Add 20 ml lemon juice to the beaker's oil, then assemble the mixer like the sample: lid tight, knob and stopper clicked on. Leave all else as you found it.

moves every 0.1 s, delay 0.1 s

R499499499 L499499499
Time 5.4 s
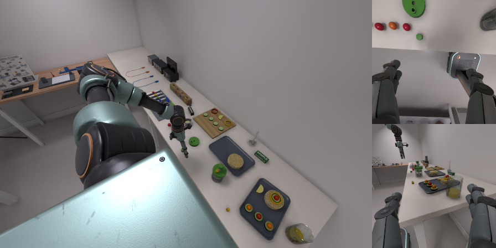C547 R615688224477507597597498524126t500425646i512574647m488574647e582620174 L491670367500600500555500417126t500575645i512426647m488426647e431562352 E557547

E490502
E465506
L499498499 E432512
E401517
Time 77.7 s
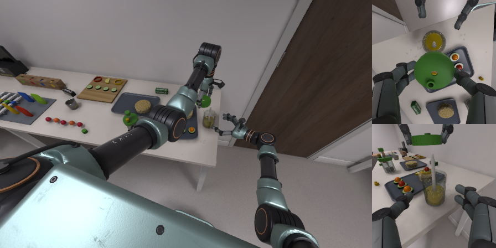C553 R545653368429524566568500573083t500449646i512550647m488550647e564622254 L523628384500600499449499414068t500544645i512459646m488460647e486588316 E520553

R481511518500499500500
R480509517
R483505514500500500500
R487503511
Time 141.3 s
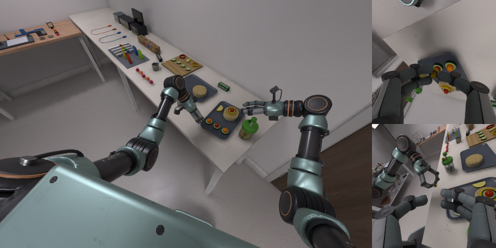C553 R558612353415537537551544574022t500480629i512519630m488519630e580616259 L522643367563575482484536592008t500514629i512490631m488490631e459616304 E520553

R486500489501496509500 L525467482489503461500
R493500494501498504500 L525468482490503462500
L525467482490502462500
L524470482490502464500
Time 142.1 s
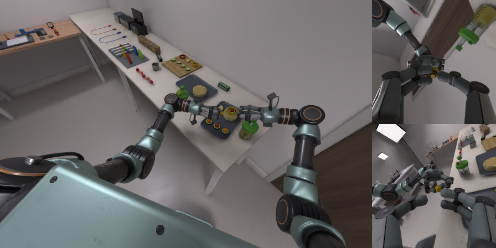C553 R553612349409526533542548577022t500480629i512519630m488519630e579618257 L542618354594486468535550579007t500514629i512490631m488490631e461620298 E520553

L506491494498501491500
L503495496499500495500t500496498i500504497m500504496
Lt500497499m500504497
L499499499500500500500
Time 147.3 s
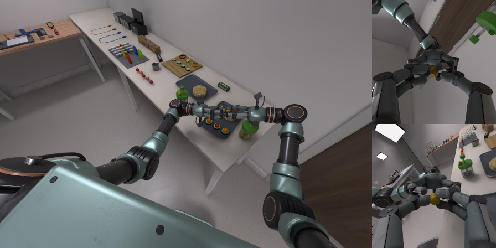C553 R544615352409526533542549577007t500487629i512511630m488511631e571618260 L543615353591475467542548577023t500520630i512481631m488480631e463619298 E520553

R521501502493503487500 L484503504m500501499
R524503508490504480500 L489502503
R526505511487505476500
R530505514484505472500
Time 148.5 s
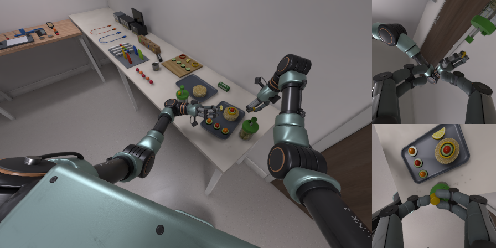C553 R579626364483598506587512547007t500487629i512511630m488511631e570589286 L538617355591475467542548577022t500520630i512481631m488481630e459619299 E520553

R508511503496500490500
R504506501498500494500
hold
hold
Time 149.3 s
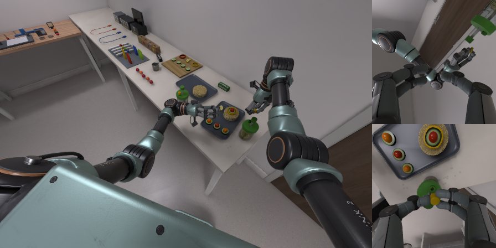C553 R583631366501600499589500546007t500487629i512511630m488511631e568583289 L537617355591475467542548577022t500520630i512481631m488481630e459619299 E520553

hold
hold
hold
R501499497
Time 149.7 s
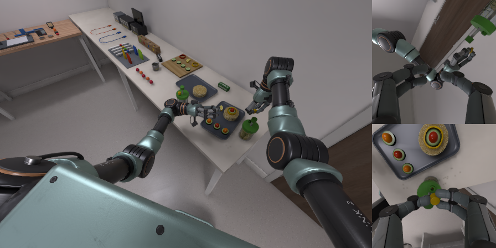C553 R583631366501600499589500546007t500487629i512511630m488511631e568583289 L537617355591475467542548577022t500520630i512481631m488481630e459619299 E520553

hold
hold
hold
hold
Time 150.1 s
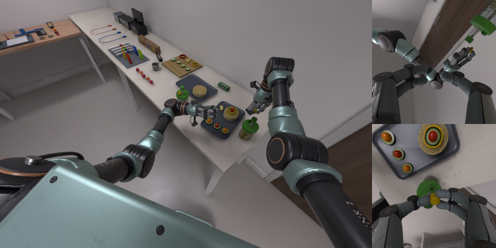C553 R584631366501600499589500546007t500487629i512511630m488511631e568584289 L537617355591475467542548577022t500520630i512481631m488481630e459619299 E520553

Rt500504499m500495496
hold
hold
hold
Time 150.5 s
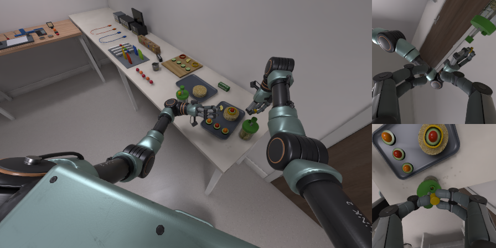C553 R584631366501600499589500546007t500486629i512510630m488511630e568584289 L537617355591475467542548577022t500520630i512481631m488481630e459619299 E520553

hold
hold
hold
hold
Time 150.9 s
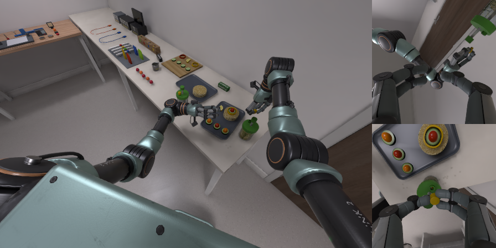C553 R584631366501600499589500546007t500486630i512510630m488511630e568584289 L537617355591475467542548577022t500520630i512481631m488481630e459619299 E520553

hold
hold
hold
hold
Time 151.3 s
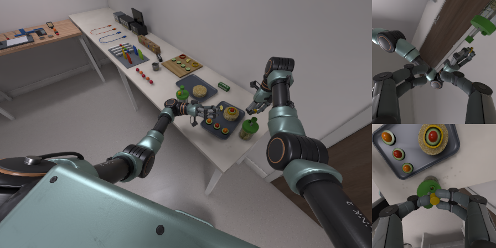C553 R584631366501600499589500546007t500486630i512510630m488511630e568584289 L537617355591475467542548577022t500520630i512481631m488481630e459619299 E520553

hold
hold
hold
hold
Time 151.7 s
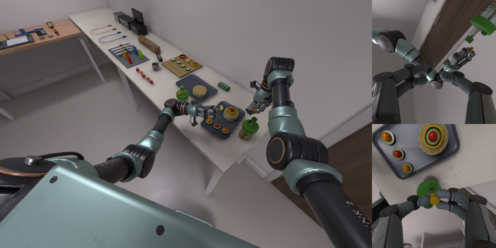C553 R584631366501600499589500546007t500486630i512510630m488511630e568584289 L537617355591475467542548577022t500520630i512481631m488481630e459619299 E520553

Rm500495498
hold
hold
hold
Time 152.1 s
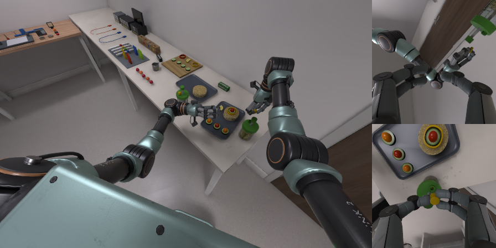C553 R584631366501600499589500546007t500486630i512511631m488511630e568584289 L537617355591475467542548577022t500520630i512481631m488481630e459619299 E520553

hold
hold
R499500498
R499506498501500497500
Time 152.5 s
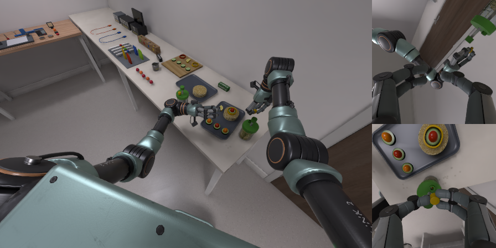C553 R584631366501600499589500546007t500486630i512511631m488511630e568584289 L537617355591475467542548577022t500520630i512481631m488481630e459619299 E520553

R498512497501499494500
R497517497500498492500
R497518497500498492500
R498515494500499494500
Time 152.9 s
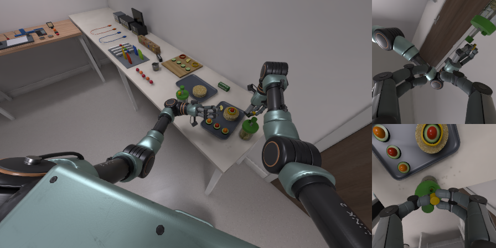C553 R583637366509600499588493548007t500486630i512511631m488511630e564588287 L537617355591475467542548577022t500520630i512481631m488481630e459619299 E520553

R500510492
R501506494
R500505496
hold
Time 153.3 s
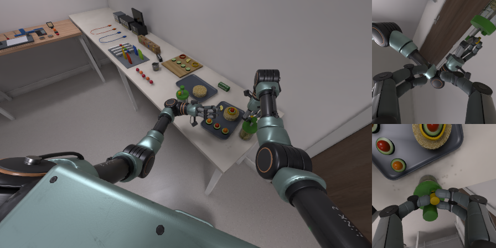C553 R583641364513599500587489548007t500486630i512511631m488511630e563591286 L537617355591475467542548577022t500520630i512481631m488481630e459619299 E520553

hold
hold
hold
R500499498
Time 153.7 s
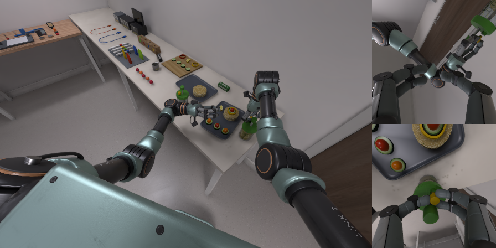C553 R583642364513599499587489548007t500486630i512511631m488511630e563592285 L538617355591475467542548577022t500520630i512481631m488481630e459619299 E520553

R501500498
R501501498
R501502499
R500502499
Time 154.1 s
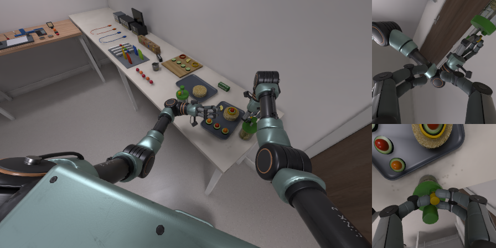C553 R583642364513599500587489548007t500486630i512511631m488511630e563592285 L538617355591475467542548577022t500520630i512481631m488481630e459619299 E520553

R500502499
R500502498
R500503498
R500503498
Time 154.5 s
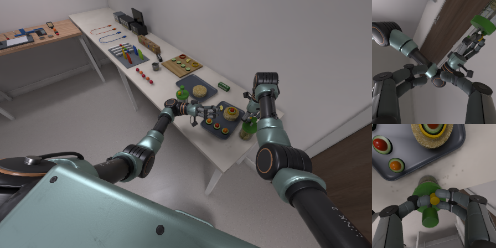C553 R583644364513599499587489548007t500486630i512511631m488511630e563592285 L538617355591475467542548577022t500520630i512481631m488481630e459619299 E520553

R500503498
R500503498
R500499498
hold
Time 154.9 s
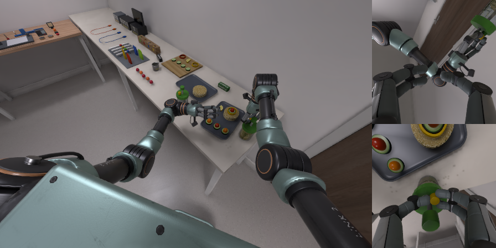C553 R583645364513599500587489548007t500486630i512510630m488510630e563592285 L538617355591475467542548577022t500520630i512481631m488481630e459619299 E520553

R500499499
hold
hold
hold
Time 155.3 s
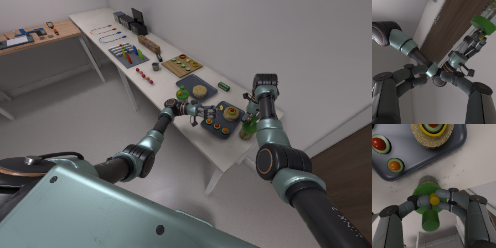C553 R583645364513599499587489548007t500486630i512510630m488511630e563592285 L538617355591475467542548577022t500520630i512481631m488481630e459619299 E520553

hold
R500500498t500508496i500493496m500493497
R500503498t500514492i500488493m500489494
R500505498t500518488i500485490m500485491
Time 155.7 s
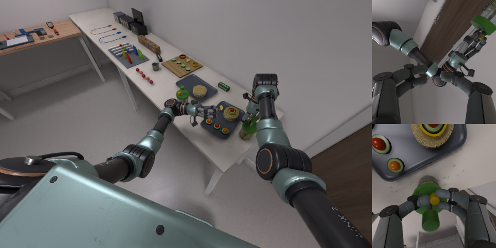C553 R583645364513599500587489548007t500487629i512510630m488510630e563592285 L538617355591475467542548577022t500520630i512481631m488481630e459619299 E520553

R500508498t500517489
R500510498
R500510498t500516491i500484491
R500510498t500514493i500486492
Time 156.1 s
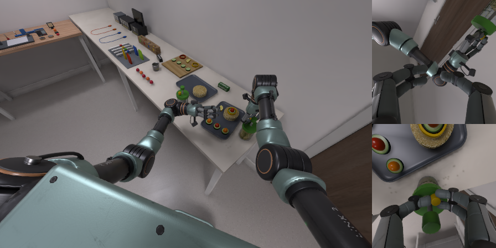C553 R583646365513599500587488548003t500489627i512509629m488510629e564592286 L538617355591475467542548577022t500520630i512481631m488481630e459619300 E520553

hold
Rt500515491i500486493
hold
hold
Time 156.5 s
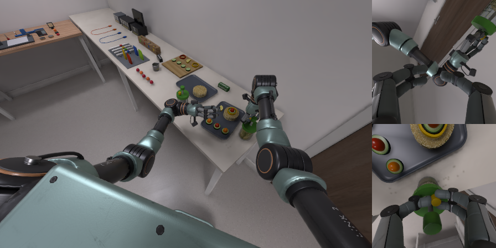C553 R583646365513599501587488548003t500489626i512509629m488510629e564592286 L538617355591475467542548577022t500520630i512481631m488481630e460619300 E520553

R501500498500500500500t500512494i500489495m500488495
R500500497499500500500t500505498i500495498m500495498
Rt500499500i500500499m500500499
R500501497t500498499i500501499m500501499
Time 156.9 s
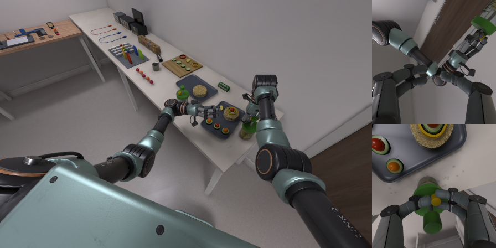C553 R583646364513599500587488548004t500488627i512510629m488510630e563592285 L538617355591475467542548577022t500520630i512481631m488481630e459619299 E520553

Rt500497500i500503500m500503500
Rt500497500i500503500m500503500
hold
Ri500503500m500503500
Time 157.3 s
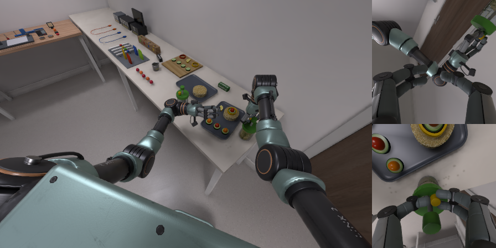C553 R583646364513599500587489548010t500485627i512512629m488513629e563592285 L538617355591475467542548577022t500520630i512481631m488481630e459619299 E520553

R500499498
Ri500501500m500501500
hold
Rt500500501i500501501m500501501
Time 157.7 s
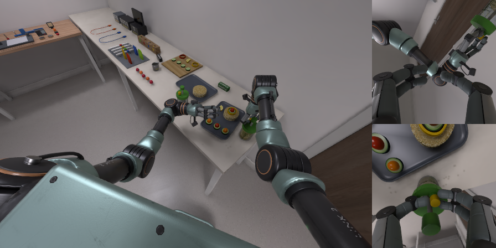C553 R583646364513599500587489548013t500484627i512514629m488515629e563592285 L538617355591475467542548577022t500520630i512481631m488481630e459619299 E520553

R500496499t500497502i500504501m500504501
R500491500
R499488500t500497501i500504501
R499488499t500498501i500502501
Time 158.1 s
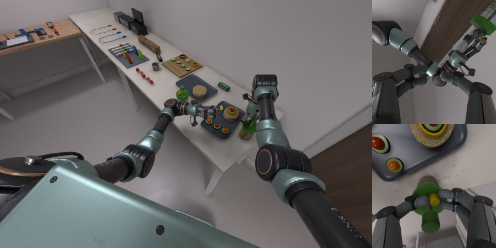C553 R583644364513599500587489548019t500482629i512517630m488518630e563592285 L537617355591475467542548577022t500520630i512481631m488481630e459619299 E520553

R500491498
R500495499
hold
hold
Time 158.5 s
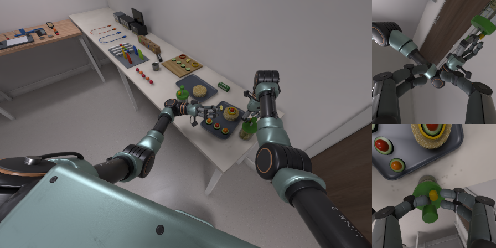C553 R583642364513599500587489548021t500480629i512519630m488519630e563591286 L538617355591475467542548577022t500520630i512481631m488481630e459619299 E520553

hold
Rt500506500i500495500m500495500
hold
Ri500495500
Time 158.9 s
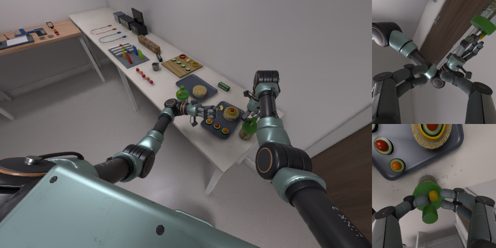C553 R583642364513599500587489548020t500481629i512518631m488518630e563591286 L537617355591475467542548577022t500520630i512481631m488481630e459619299 E520553

Rt500503500i500495500m500495500
Rt500502500i500495500m500495500
Rt500497500i500495500m500495500
Rt500497500i500495500m500495500
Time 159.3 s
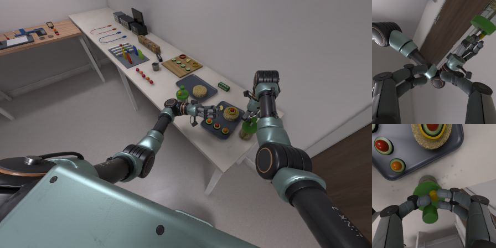C553 R583642364513599500587489548009t500486630i512512631m488512630e563591286 L538617355591475467542548577022t500520630i512481631m488481630e459619299 E520553

Ri500495500m500495500
Ri500495500m500495500
Rt500504499i500498499m500499499
Rt500511495i500494496m500494496
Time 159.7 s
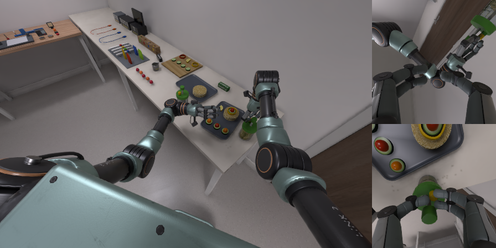C553 R583642364513599500587489548005t500483630i512506631m488506630e563591286 L537617355591475467542548577022t500520630i512481631m488481630e459619299 E520553

Rt500517490i500490493m500490493
Rt500518489i500487492m500487492
Rt500512493
Rt500507497i500493497m500493497
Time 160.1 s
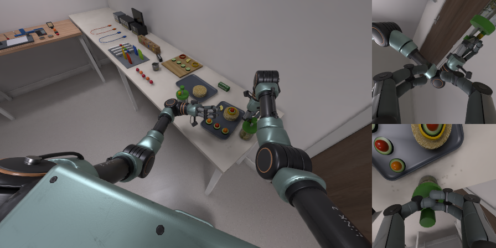C553 R583642364513599500587489548000t500495624i512500627m488501627e563591286 L537617355591475467542548577022t500520630i512481631m488481630e459619299 E520553

R500500498t500503499i500496499m500496499
R500501498t500500501i500499501m500499501
R500503498t500497503i500501502m500501502
Rt500496503i500504502m500503502
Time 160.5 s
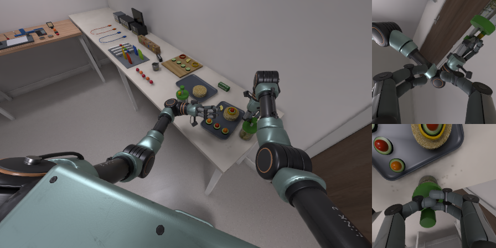C553 R583642364513599500587489548000t500495626i512500628m488501628e563591286 L537617355591475467542548577022t500520630i512481631m488481630e459619299 E520553

R500502498t500501500i500500499m500499500
Rt500509495i500493495m500494496
Rt500514490i500488491m500489492
Rm500489493
